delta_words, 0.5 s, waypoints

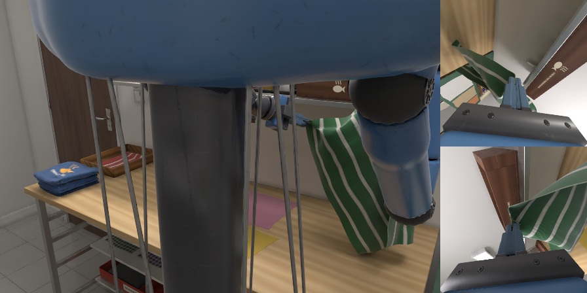R 476 127 965, 11 35 93, -17 93 -33, 2. L 249 262 1057, 84 39 37, 22 -87 43, 2. Base. Camera 724, -1 30 95, 100 2 0

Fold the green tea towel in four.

R right 7 away 2 tipaway 2 cw 10 tipleft 6 close 1 L left 9 up 41 away 29 tipaway 8 ccw 8 tipleft 3 close 2 B500500500
